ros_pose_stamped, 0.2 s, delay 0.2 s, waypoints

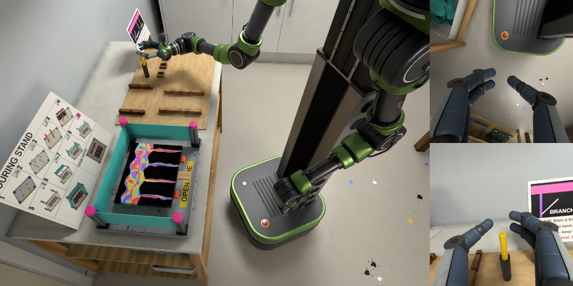R 498 -654 971, 89 -45 0, -45 -89 -1, 27, tips 0 -23 146, 12 21 147, -12 22 146. L 147 222 673, 5 0 -100, -100 0 -5, 20, tips 0 19 145, 12 -18 146, -12 -18 146. Base. Camera 565 503 1748, -20 -54 -82, -93 37 -2
right_pose: {position: {x: 0.4979, y: -0.6541, z: 0.9706}, orientation: {x: 0.687, y: -0.165, z: 0.689, w: 0.161}}
right_gripper: {position: 0.0271}
right_thumb: {thumb_x: 0.0000, thumb_y: -0.0227, thumb_z: 0.1455}
right_index: {index_x: 0.0115, index_y: 0.0214, index_z: 0.1466}
right_middle: {middle_x: -0.0115, middle_y: 0.0216, middle_z: 0.1464}
left_pose: {position: {x: 0.1469, y: 0.2224, z: 0.6727}, orientation: {x: -0.707, y: 0.707, z: -0.016, w: 0.016}}
left_gripper: {position: 0.0198}
left_thumb: {thumb_x: 0.0000, thumb_y: 0.0191, thumb_z: 0.1453}
left_index: {index_x: 0.0115, index_y: -0.0178, index_z: 0.1465}
left_middle: {middle_x: -0.0115, middle_y: -0.0178, middle_z: 0.1465}
base: {forward: 0.0000, left: 0.0000, turn_left: 0.000}

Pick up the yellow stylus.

right_pose: {position: {x: 0.4978, y: -0.6530, z: 0.9666}, orientation: {x: 0.688, y: -0.166, z: 0.688, w: 0.161}}
right_gripper: {position: 0.0273}
right_thumb: {thumb_x: 0.0000, thumb_y: -0.0226, thumb_z: 0.1448}
right_index: {index_x: 0.0115, index_y: 0.0223, index_z: 0.1459}
right_middle: {middle_x: -0.0115, middle_y: 0.0226, middle_z: 0.1465}
left_pose: {position: {x: 0.1468, y: 0.2232, z: 0.6725}, orientation: {x: -0.707, y: 0.707, z: -0.016, w: 0.016}}
left_gripper: {position: 0.0199}
left_thumb: {thumb_x: 0.0000, thumb_y: 0.0196, thumb_z: 0.1461}
left_index: {index_x: 0.0115, index_y: -0.0176, index_z: 0.1470}
left_middle: {middle_x: -0.0115, middle_y: -0.0176, middle_z: 0.1470}
base: {forward: 0.0001, left: 0.0005, turn_left: 0.000}
